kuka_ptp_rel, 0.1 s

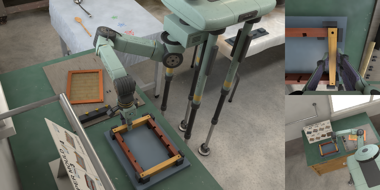R joints 27 108 -83 108 -67 91 83, 607 232 59, -7 0 -100, 0 -100 0, 19. Torso joints 571. Base. Camera 963 899 990, -38 -60 -70, -86 50 4

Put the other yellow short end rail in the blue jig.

PTP_REL {A1 -0.08, A2 -0.35, A3 0.02, A4 -0.02, A5 -0.33, A6 0.14, A7 0.06}
GRIP(0.4)
